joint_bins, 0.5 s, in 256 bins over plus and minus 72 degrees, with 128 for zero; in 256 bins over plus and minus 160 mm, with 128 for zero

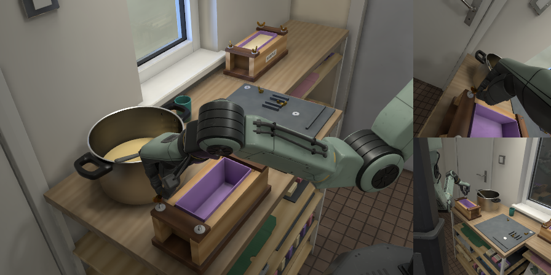R joints -4 33 91 -38 -98 47, 733 -74 152, 6 -9 -99, 53 -84 11, 0, tips 20 49 148, 23 66 151, 8 54 76, -14 51 67. Torso joints 582. Base. Camera 757 498 703, -17 -78 -60, -97 24 -4

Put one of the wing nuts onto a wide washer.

127 127 126 125 129 132 1 128 128 128 128 128 128 128 128 128 128 128 128 128 128 128 128
